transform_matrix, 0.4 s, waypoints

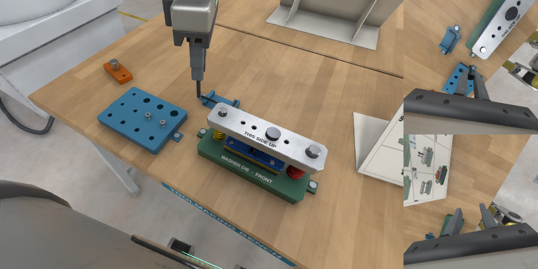R 280 -300 217, 1 0 -100, -91 -42 -1, 41. L 386 132 189, 1 1 -100, -98 -20 -1, 15. Base. Head 20 54. Camera 108 25 404, 55 20 -81, 34 -94 0
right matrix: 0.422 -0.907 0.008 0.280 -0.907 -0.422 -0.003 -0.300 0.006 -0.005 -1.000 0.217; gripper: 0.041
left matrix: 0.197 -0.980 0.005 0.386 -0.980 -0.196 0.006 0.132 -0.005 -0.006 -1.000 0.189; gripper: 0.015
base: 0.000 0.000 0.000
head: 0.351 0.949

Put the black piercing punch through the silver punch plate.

right matrix: 0.422 -0.907 0.007 0.280 -0.907 -0.422 -0.002 -0.300 0.005 -0.006 -1.000 0.217
left matrix: 0.196 -0.981 0.004 0.364 -0.981 -0.196 0.001 0.031 0.000 -0.005 -1.000 0.215; gripper: 0.000
base: 0.000 0.000 -0.001
